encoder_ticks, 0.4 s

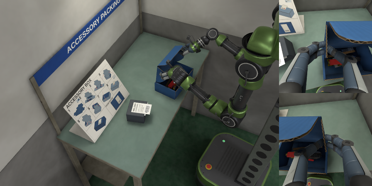R joints -1 -2 114 47 -74 67, 592 -124 1007, 74 9 -66, 13 -99 1, 0, tips 0 -9 143, 12 5 145, -12 8 144. L joints -3 -4 115 45 -72 69, 583 112 1006, 75 -9 -66, -12 -99 -1, 0, tips 0 9 143, 12 -6 146, -12 -8 143. Torso joints 701. Base. Camera -55 1149 2259, 41 -50 -76, -81 -58 -5
2038,2020,3342,2581,1205,2810,0,0,-9,143,12,5,145,-12,8,144,2011,2001,3358,2563,1234,2829,0,0,9,143,12,-6,146,-12,-8,143,701,0,0,2048

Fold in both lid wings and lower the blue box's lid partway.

1977,1955,3357,2547,1372,2802,0,0,1,139,12,-11,136,-12,3,141,1935,1940,3362,2522,1413,2833,0,0,-1,139,12,13,137,-12,-4,141,701,0,0,2048
